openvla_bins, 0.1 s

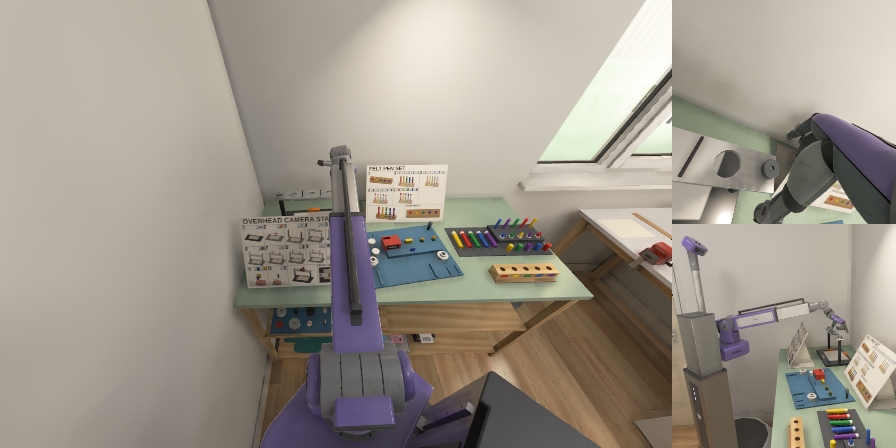R 33 -186 1058, 0 72 69, 28 -66 70, 64, tips 15 -8 122, 17 102 119, 6 39 92, -8 32 78, -18 32 70. Base. Head -49 44. Camera 1667, 0 -72 -69

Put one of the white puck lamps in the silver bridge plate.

128 128 128 128 128 128 178 128 128 128 128 128 128 128 128 126 128 128 128 128 128 128 128 128 128 128 128
